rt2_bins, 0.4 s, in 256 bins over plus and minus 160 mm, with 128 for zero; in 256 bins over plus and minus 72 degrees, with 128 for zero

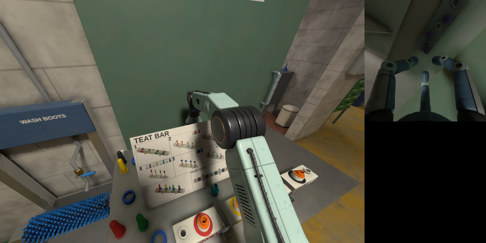R 593 -93 71, 0 -1 -100, 100 8 0, 34, tips 0 -25 146, 21 13 146, -22 12 146. Base. Camera 71 179 574, 77 -29 -56, -36 -93 0

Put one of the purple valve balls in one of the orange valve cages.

0 128 131 117 128 128 128 193 128 128 128 128 128 128 128 128 128 128 128 128
